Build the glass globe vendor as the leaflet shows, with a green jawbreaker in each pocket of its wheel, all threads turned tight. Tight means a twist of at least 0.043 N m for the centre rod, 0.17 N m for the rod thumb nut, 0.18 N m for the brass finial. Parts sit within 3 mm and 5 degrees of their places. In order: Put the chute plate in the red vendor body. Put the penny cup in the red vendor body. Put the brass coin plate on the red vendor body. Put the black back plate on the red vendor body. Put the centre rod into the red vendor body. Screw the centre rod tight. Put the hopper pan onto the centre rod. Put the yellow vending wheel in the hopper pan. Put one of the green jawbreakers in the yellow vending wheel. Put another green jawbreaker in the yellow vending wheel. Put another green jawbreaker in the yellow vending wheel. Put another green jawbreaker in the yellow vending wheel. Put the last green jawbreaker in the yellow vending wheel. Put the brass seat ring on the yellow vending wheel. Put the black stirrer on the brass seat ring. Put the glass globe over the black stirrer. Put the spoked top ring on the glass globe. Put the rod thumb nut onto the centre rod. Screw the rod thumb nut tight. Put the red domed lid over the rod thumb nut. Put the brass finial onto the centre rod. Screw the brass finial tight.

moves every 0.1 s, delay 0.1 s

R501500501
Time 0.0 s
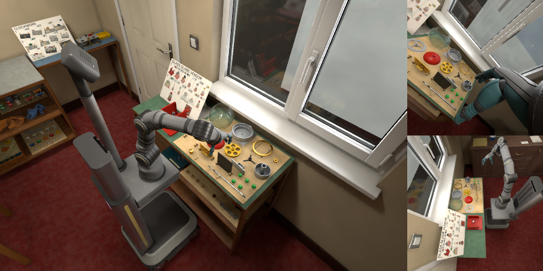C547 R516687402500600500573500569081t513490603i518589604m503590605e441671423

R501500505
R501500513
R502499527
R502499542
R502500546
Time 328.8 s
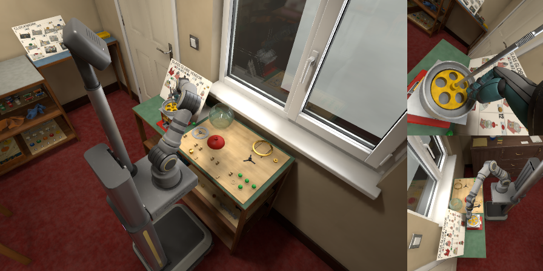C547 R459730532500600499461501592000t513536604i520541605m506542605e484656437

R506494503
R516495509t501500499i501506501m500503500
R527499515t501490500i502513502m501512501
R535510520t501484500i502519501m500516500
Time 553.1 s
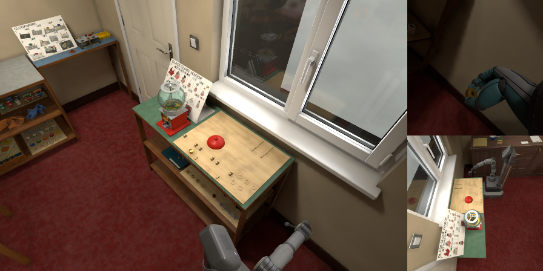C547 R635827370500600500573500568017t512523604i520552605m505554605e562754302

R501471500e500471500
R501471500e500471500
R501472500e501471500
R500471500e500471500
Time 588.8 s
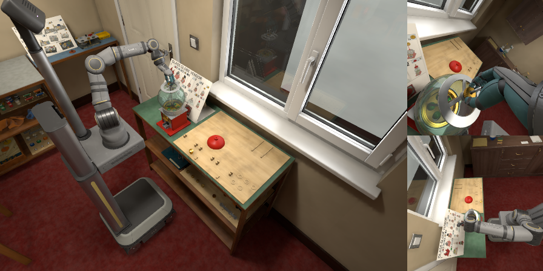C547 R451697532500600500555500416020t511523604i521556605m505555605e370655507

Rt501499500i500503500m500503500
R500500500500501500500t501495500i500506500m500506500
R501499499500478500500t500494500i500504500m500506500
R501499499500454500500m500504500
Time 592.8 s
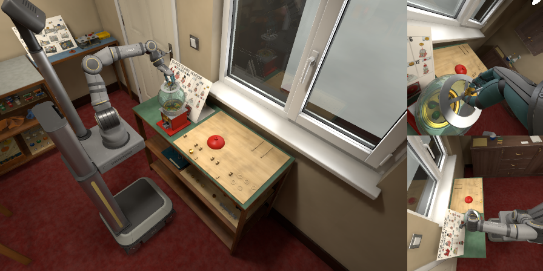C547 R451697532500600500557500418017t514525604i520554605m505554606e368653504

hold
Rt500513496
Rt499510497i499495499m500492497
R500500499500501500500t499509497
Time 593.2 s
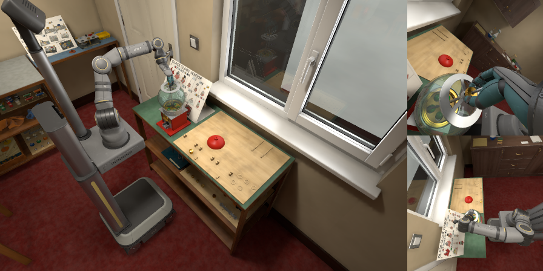C547 R451697532500600500545500411017t514525604i520554605m505554606e372657510

Rt499511497m500491497
Rt500513496i499494498m500490496
R500500500t500509498i500496499m500494498
Rt500502500i500499500m500499500
Rt500499500i500501500m500501500
Rt500499500i500502500m500502500
Rt500498500i500502500m500502500
Rt500497500i500503500m500502500
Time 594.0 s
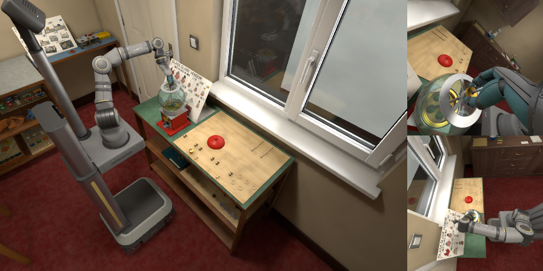C547 R451697532500600500545500410021t513523604i520556605m505557606e372657510

Rt500494500i499506500m500507499
Ri499506500m500505499
Rt499497500i500504500
Rt499498500
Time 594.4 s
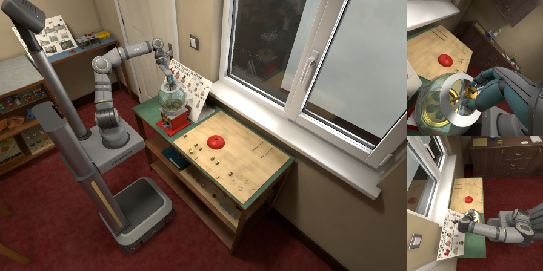C547 R451698532500600500545500411032t513517604i520562605m505562605e372657510

R501499499500493500500
R501499499500472500500
R501499499500450500500
R500499498500434500500e477459434
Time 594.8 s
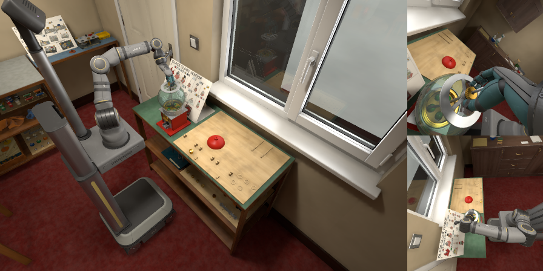C547 R451697532500600500571500429033t513516604i520562605m505562605e368653505

R500499498500426500500
R501502499499423500500
R501506500499423501500e506474428
R501508501499425501500
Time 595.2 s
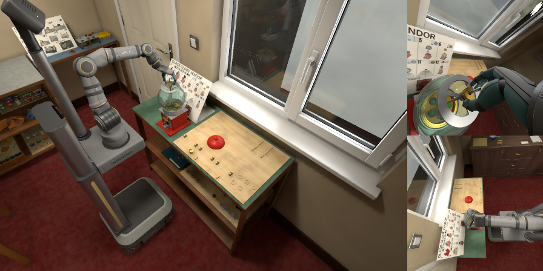C547 R451696531500600500600500495033t513516604i520562605m505562605e365641480

R500505501499428500500
R501502500500430499500
R503501499501430499500
R503500500501428499500
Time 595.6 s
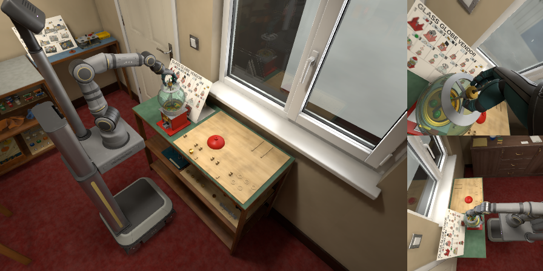C547 R450698531499600498574502567033t513516604i520562605m505562605e371638467

R503499501502425499500
R503498501502423499500
R502497502502422500500t500502500i500499500m500499500
R502497501502422501500t500505500i500496500m500495500
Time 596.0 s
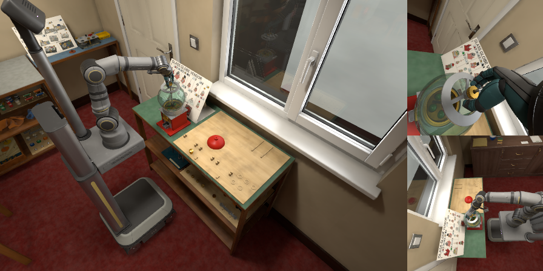C547 R451698532500600498502502600033t513517604i520562605m505562605e386638468

R502497501502423501500t500505500
R501498500502441501500t500505500i500496500m500495500
R501498499502464501500t500504500i500496500m500495500
Rt500499500i500496500m500495500
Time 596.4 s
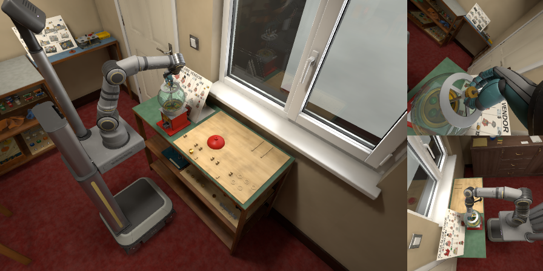C547 R451698532501600500438501578022t513522605i520557605m505556605e403643473

R500498499500496501500i500496500m500495500
R500499500500517500500i500496500m501500500
R500499500500542500500i500495500m500501500
R500499499500562500500t500503500i500499500m500498499
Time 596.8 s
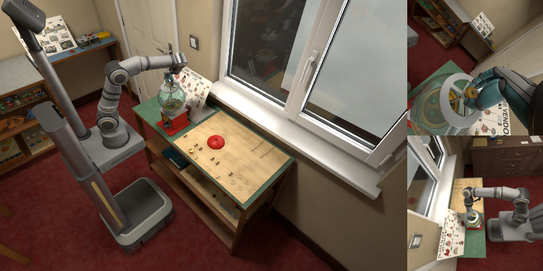C547 R451698532500600500447500585021t513520605i520553605m506555606e401642472

R500498498500572500500t501509498i499498499m499494498
R501499498500576500500t501515496i499495498m500491497
R501499498501577500500t501514496i499494498
R501498499501576499500t501513496i499494498m500490496e445499494
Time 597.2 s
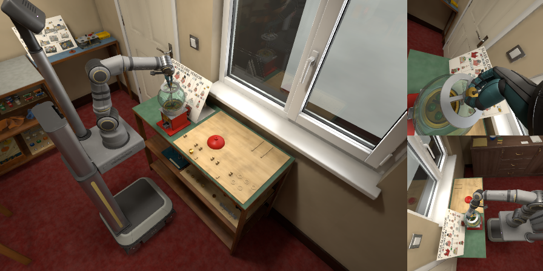C547 R451698532499600498525502597017t513524604i520552605m506555606e382638467

R501498499501573499500m499489496e451503506
R501498499501571498500t501512497i498493498
R501498500501570498500
R501498500500571498500e477509538
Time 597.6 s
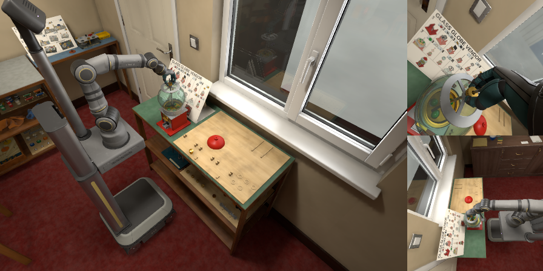C547 R451698532498600500586502550017t513525604i520553605m506555606e368639470

R501498499500574498500
R501497499500577498500e491519563
R501497499499578498500
R500499499499578499500t500507499i500496499m500494498
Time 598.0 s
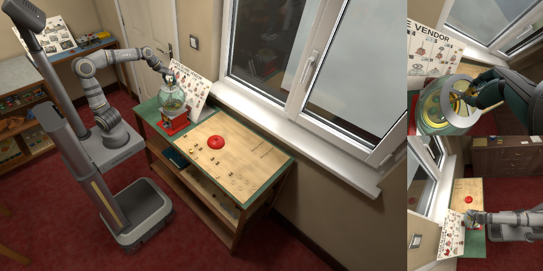C547 R451697532500600501592500461017t514524604i520553605m506554606e364644487

R500500500499578500500t500501500i500499500m500500499
R500502500499567501500t500500499i500501500m500501500
R500503500499544501500t500499500i499502500m500502500
Rt500498500i499502500m500502500
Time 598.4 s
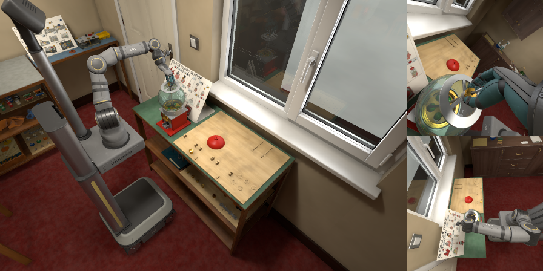C547 R451697532501600500551500414020t513523604i520555606m506557607e371656508

R500501499500508501500t500498500i500503500m500502500
R500500499500492501500t500494500i500507500m500506499
R501499499500468500500t500495500i500508499
R501498499500446500500i500505499m500503499
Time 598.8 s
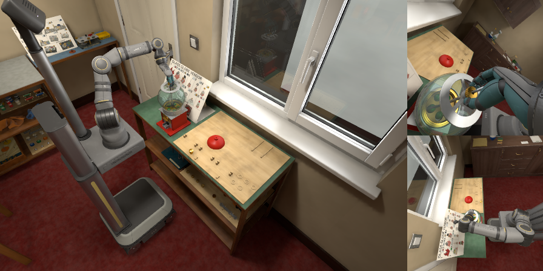C547 R451698532500600500554500416031t513518604i520561605m506562606e370656508

R500498498500432500500i500501500e478457430
R500500499500426500500
R500503500500423500500e502465417
R500506500499423501500
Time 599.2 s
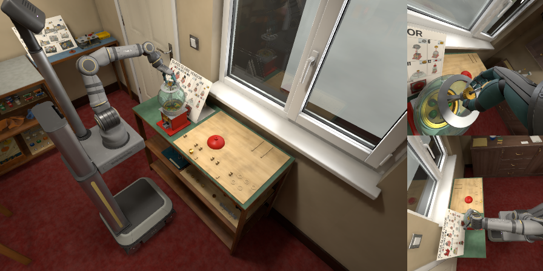C547 R451696532500600501599500488033t513517604i520562605m506562605e364643485

R500507501499425500500
R501505500499428500500
R502503500500430499500
R503501499500430499500
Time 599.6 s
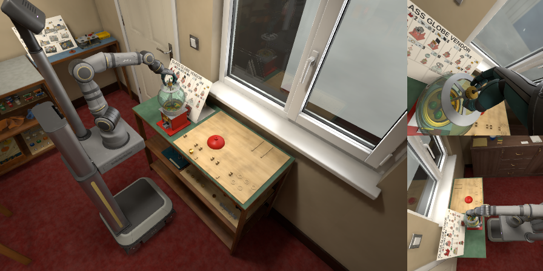C547 R450698532499600499578502562033t513517605i520562605m506562605e369639469

R503500499501428499500
R503498500502425499500
R503498502502423500500
R503497502502422500500t500503500i500497500m500497500
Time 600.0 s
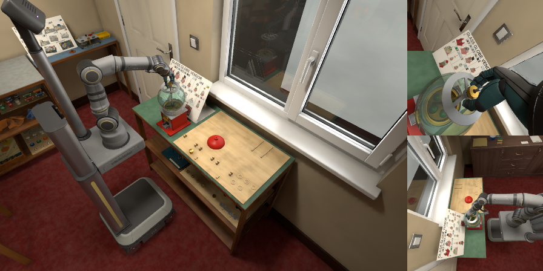C547 R450698531500600498519502598033t513517605i520562605m506562605e382638467

R502497502502421501500t500505500i500495500m500495500
R501497500502425501500t500505500i500495500m500495500e566520516
R501498499502445501500t500505500i500494500m500495500
Rt500504500i500494500m500495500
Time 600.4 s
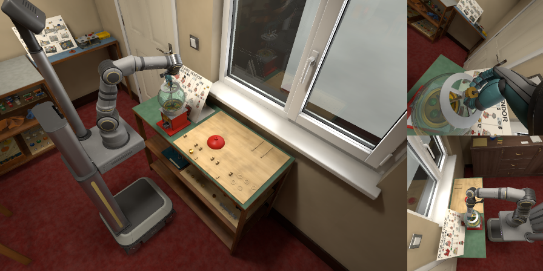C547 R451698532501600499443501582022t513522605i520557606m506557605e402643472

R501498499501487501500t499504500i500494500m500495500
R500498499500499501500t499501500i500499500m500499500
R500498500500522500500t500506498i499497498m499497498
R500499499500546500500t501512496i499495498m499495497
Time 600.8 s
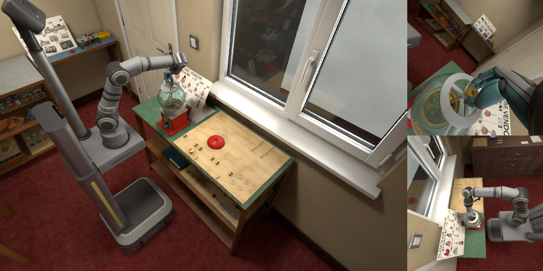C547 R451698532500600500444500583019t513523605i520554605m505555605e404643472

R500499499500564500500t501515496i499493498m499493497
R500498499500573500500t501514496i499493498
R501498499501576500500t501514496i499493498m500493498
R501498499501577499500t502514496
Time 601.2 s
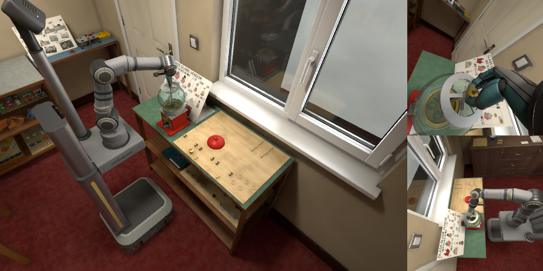C547 R451698532500600498508502600017t512524604i520553605m505555605e385638468

R500498499501576499500i499493498m500492497e445499497
R500498500501573499500
R500498500501572498500e460505519
R500498501501571498500
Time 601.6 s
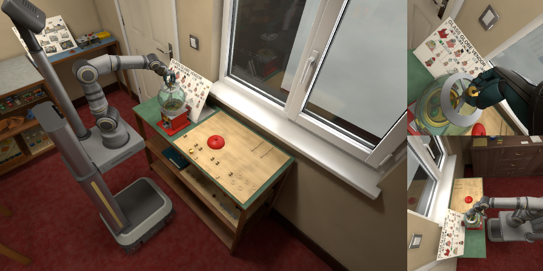C547 R451698532498600499578502563016t512525604i521554605m505555605e370638468

R501498501500572498500e478510540
R501497501500574498500i498491497e487514552
R501497500500576498500
R501497500499578498500
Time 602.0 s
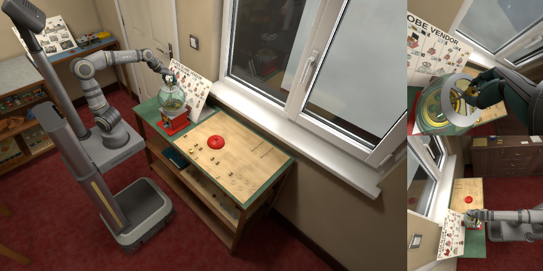C547 R451698532499600501599501489016t512525604i521554605m505555605e364642482

R501498500499579499500
R501500500499578500500
R501501500499563500500
R501501500499539501500
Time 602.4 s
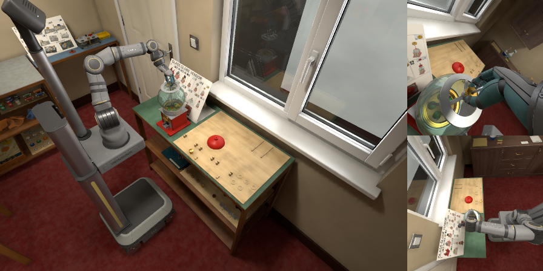C547 R451698532500600500558500419016t512525604i521554605m505554605e369654506

hold
hold
R500500499500502500500t503511497i498493498m501494498
Rt503509497i498494498m501495498
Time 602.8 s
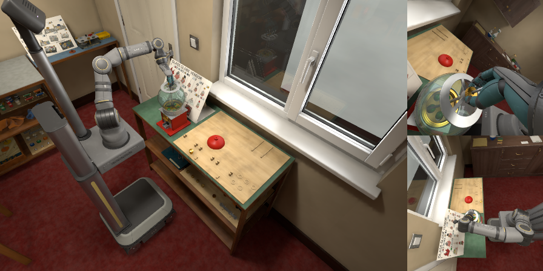C547 R451698532500600500545500411016t513525604i521554605m505554605e372657510

hold
Rt502509497
Rt501504499i499497499m500498499
Rt499500500i501500500m500501500
Rt500499500i500501500m500501500
Rt500499500i500502500m500502500
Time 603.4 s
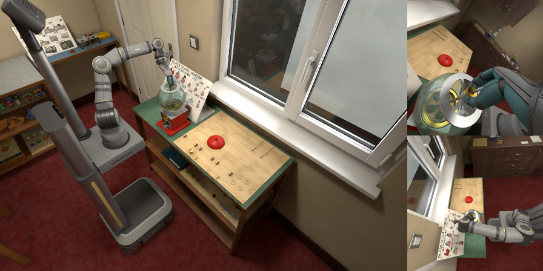C547 R451698532500600500545500410020t513523604i521556605m505556605e372657510

Rt500498500i499502500m500502500
Rt500497500i500503500m500503500
Rt500494500i499507500m500507500
Ri500505500m500505500
hold
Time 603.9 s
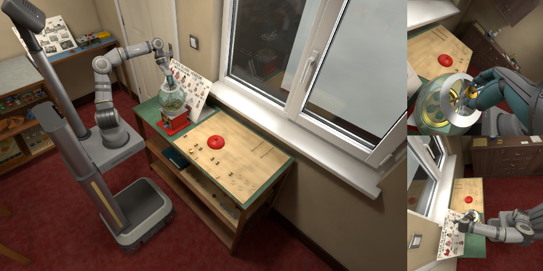C547 R451698532500600500545500410031t513518604i520562605m505562605e372657510

hold
R501499499500485500500
R501499499500463500500
R500498499500442500500
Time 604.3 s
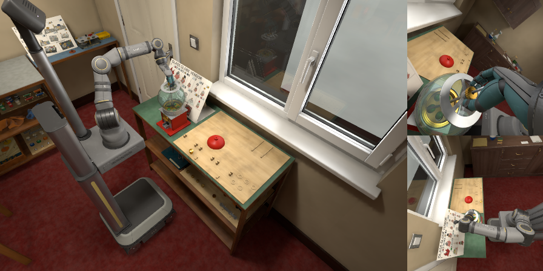C547 R451698532500600500556500417033t513517604i521562605m505562605e370655507

R500499499500430500500
R500500499500425500500
R501503500499423501500
R501506500499424501500
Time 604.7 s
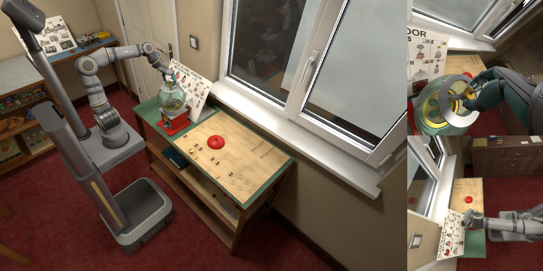C547 R451696532500600501598500481033t513517604i521562605m505562605e364642484

R501507501499426500500
R501505500500428499500
R502502500500429499500
R503501499501429499500
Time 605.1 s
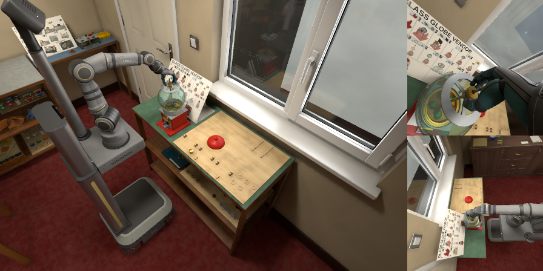C547 R450698532499600499581502558033t513517604i521562605m505562605e369638468

R503499500501427499500
R503498501502425499500
R503497502502423500500
R502497502502422500500t500504500i499496500m500496500
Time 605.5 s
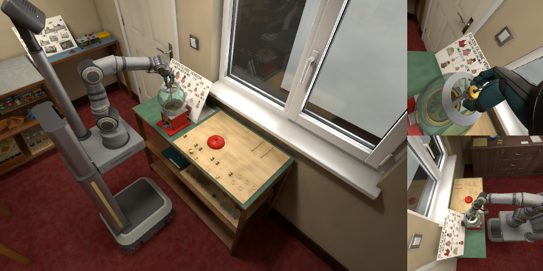C547 R451698531500600498515502599033t513517604i521562605m505562605e384638467

R502497501502422501500t500505500i499495500m500495500
R501497500502429501500i500495500m500495500
R501498499502450501500t500504500i500495500m500495500
R501498499t500503500i500495500m500495500
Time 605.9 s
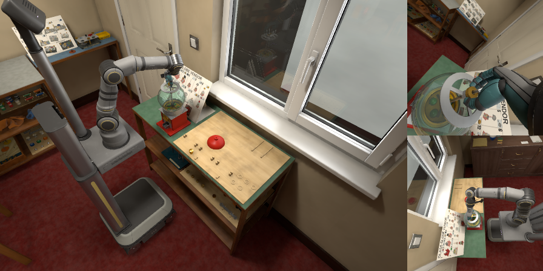C547 R451698532501600499442501581022t513522604i520557605m505557605e402643472

Rt499503500i500495500m500495500
R500498499500503501500t499500500i500499500m500499500
R500499499500527500500t500506499i500497499m500498499
R500499499500550500500t501512497i499495498m500495498
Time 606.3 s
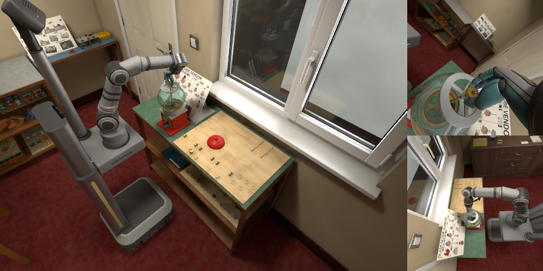C547 R451698532500600500441500581019t513522605i520554606m505555606e402643472

R500498499500567500500t501515496i499493498m500493497
R500498499500574500500
R501498499501577500500t502514496i499492498m499491497
R500498499501577500500
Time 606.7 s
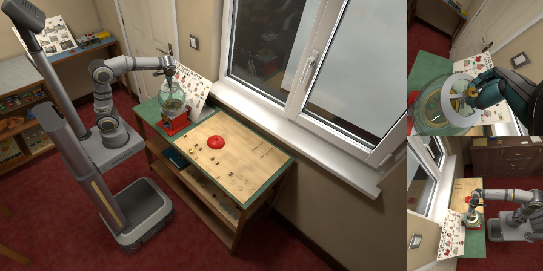C547 R451698532500600498512502599017t512524604i520553605m506554605e384638467

R500498499502575499500e448500497
R500498500501572498500m500491496e454503511
R500498500501571498500
R500498501500571498500e471508533
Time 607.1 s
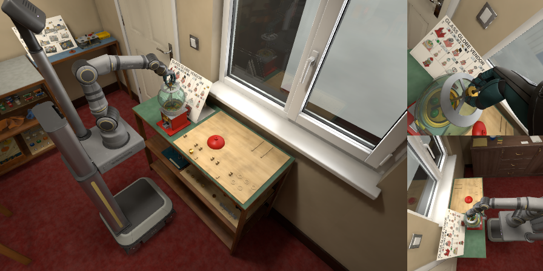C547 R451698532498600499585502552017t513525604i521554606m505555606e370638468

R501498501500572498500e481510542
R501497500500575498500e488515554
R501497500500577498500
R501498500499578498500t503511497i498493498m499492497
